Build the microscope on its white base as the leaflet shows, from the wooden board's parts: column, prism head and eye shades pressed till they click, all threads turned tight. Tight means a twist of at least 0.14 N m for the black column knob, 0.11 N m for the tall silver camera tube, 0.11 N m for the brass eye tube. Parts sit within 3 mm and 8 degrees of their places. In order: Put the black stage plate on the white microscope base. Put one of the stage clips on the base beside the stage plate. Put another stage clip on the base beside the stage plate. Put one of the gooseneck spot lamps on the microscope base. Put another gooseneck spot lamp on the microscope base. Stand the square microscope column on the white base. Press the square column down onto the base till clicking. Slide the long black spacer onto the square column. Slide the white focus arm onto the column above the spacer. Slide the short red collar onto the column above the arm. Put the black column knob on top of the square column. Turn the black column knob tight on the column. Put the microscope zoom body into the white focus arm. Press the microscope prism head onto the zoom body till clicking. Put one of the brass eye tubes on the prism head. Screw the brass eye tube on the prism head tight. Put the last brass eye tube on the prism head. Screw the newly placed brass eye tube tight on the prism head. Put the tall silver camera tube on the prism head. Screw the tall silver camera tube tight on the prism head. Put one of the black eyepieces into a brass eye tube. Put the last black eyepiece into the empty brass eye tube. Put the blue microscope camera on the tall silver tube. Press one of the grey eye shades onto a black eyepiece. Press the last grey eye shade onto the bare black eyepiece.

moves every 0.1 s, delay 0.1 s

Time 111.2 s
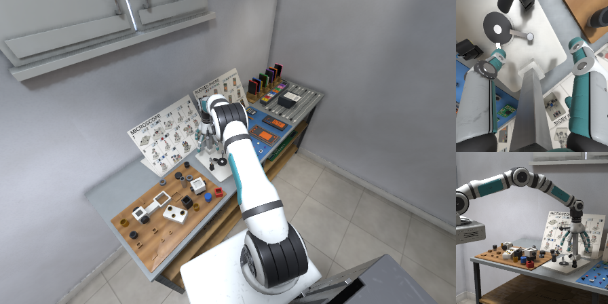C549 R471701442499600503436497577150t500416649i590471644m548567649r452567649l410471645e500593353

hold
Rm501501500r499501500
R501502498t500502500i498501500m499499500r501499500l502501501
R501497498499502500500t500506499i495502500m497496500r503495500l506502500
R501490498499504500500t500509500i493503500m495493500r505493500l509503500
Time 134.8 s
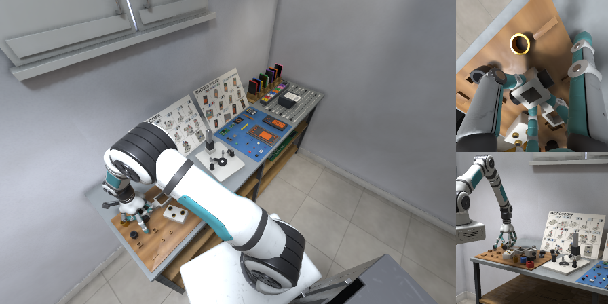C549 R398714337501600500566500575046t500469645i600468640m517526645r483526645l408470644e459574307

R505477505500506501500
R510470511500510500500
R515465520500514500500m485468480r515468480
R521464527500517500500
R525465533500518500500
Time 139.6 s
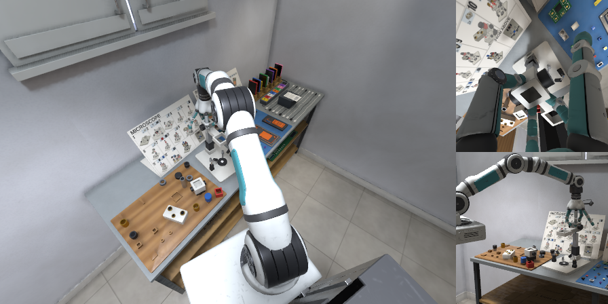C549 R472666439500600500564500423046t500469645i600468640m517526645r482526645l411471645e502575345

R501503498t500537476m492466481
R500503498500499499500
R501502499
R501502499
R501502499
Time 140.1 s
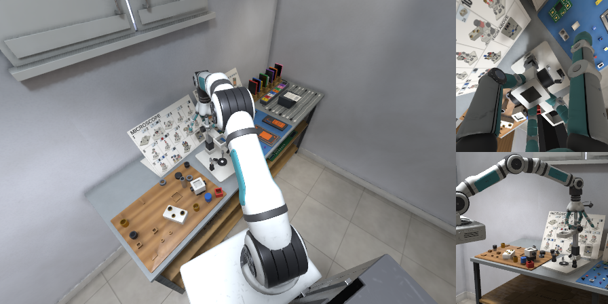C549 R472669439501600500565499424046t500469645i600468640m517525645r483525645l411471645e502576346

R501503499
R501503499m492467482r507467482
R501503499
R501501499
R501500499499500499500
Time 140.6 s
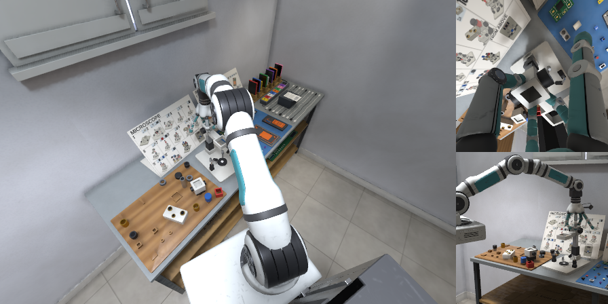C549 R472671439501600500565499424046t500469645i600468640m517525645r482525645l411471645e502577346

hold
hold
Rm493467481
R501501499500500500500
R501508499
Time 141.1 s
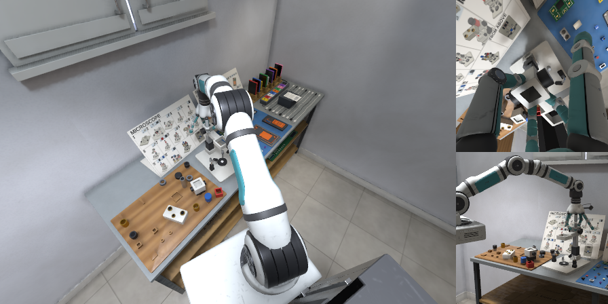C549 R472672439501600499565499424046t500468645i600468640m517525645r482525645l411471645e502578347

R501518499
R500527499
R500529499m494467482r507467482
R501525499
R501518499
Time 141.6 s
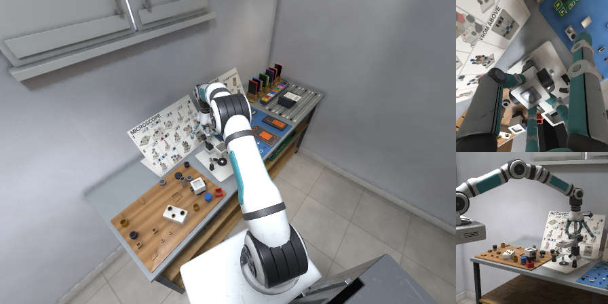C549 R472685439501600499565499424046t500468645i600468640m517525645r482525645l411471645e501583349

R501512499
R501505499
R501501499
hold
R501498499500500500500m495467482r506467482
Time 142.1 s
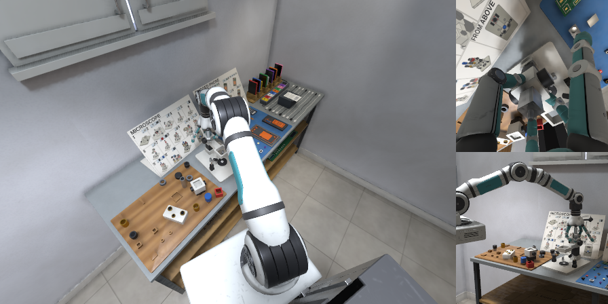C549 R472690439501600499565499424046t500468645i600468640m517525645r482525645l411471645e500586350

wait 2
R500499499500500500500t500521490m496482492r504482492
R500500499t500501500m499500500r500499500
Rt500499500m500501500r499500500
Rm501500500r499500500
R501500499500500500500t500500499m501500500r499500500
Rm501500500r499500500
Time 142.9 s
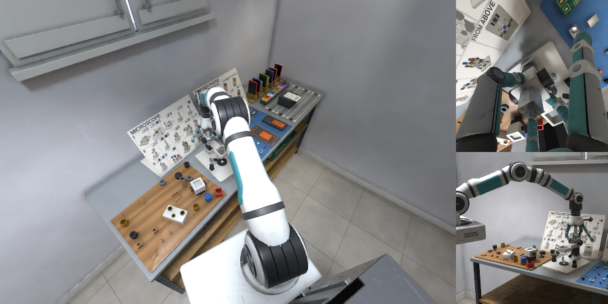C549 R472690439501600500565499424050t500466646i600468640m518527646r482527646l411471645e500586351

Rt500496500i501500499m504503500r496504500l498500499
Rt500492500i506498495m507507500r493507500l488496493
Rt500492501i505498496m507507500l485495491
Rt500496501i512496490m504504501r497504501l484495490
R501498499t500501501i513496489m499499501r501499501l485495489
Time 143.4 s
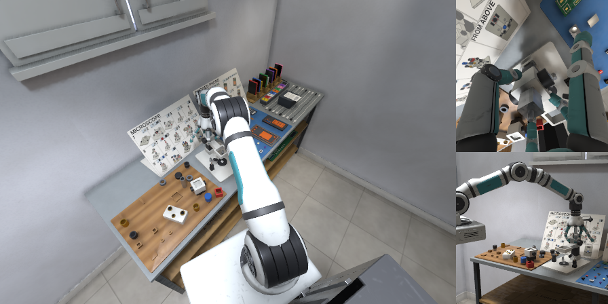C549 R472691439501600500565499424067t500458646i601467639m524533646r476533646l399467639e500586350

R500490499t500504500m498497500r502497500
R500481499t500505500m497496500r503496500
R501474499501496500500t500501500m499499500r501499500
R501472498501492500500t500511496i502499498m494492497r506492497l500500499
R502473496501488500500t500501500i503499497m499499500r501499500l498500498
